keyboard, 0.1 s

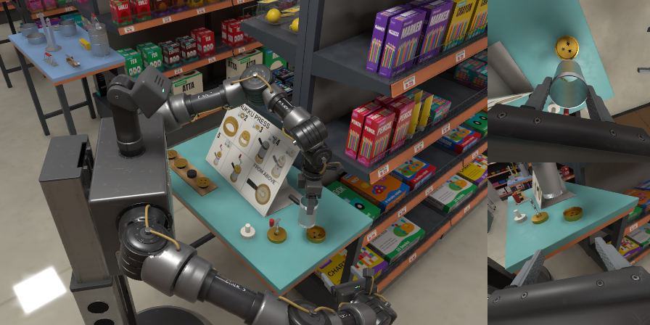R 293 1054 798, -27 34 90, 96 1 28, 88. L 212 940 987, -1 100 0, -3 0 -100, 58. Base. Camera 1929, 0 62 79, 100 0 0

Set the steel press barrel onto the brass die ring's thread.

R> a4 r2 L> a4 r1 x11
